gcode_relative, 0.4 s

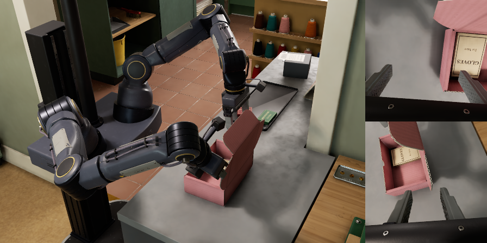R 598 -172 195, -1 61 -79, 98 -15 -12, 45. L 510 154 122, 11 0 -99, 2 -100 0, 108. Base. Camera 1002 -901 888, -47 69 -55, 84 54 -4

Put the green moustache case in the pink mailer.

T2 G91 G1 X2.9 Y111.1 Z-1.7 A0.3 B0.4 C-0.6 S107.9
